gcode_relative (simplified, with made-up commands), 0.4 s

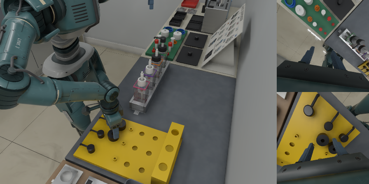R 337 -263 67, -1 0 -100, -76 65 1, 63. L 239 419 316, 1 1 -100, 47 -89 0, 56. Base. Camera 629 -689 740, -28 68 -68, 92 39 0

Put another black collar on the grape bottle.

T1 G91 G1 X0.8 Y-0.8 Z-9.4
